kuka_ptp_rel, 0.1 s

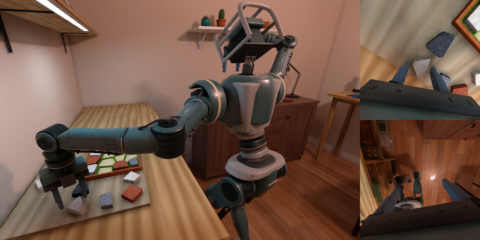R joints -12 137 46 103 -39 99 -138, 340 -241 360, 0 0 -100, 0 -100 0, 110. L joints 94 130 -93 78 -92 89 -41, 38 726 50, 1 0 -100, 19 -98 0, 53. Torso joints 351. Base. Camera -488 663 462, 80 -49 -36, -53 -85 -1

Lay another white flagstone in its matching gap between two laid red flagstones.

L: PTP_REL {A1 -0.01, A2 0.10, A3 -0.76, A4 0.30, A5 -0.27, A6 -0.54, A7 0.23}
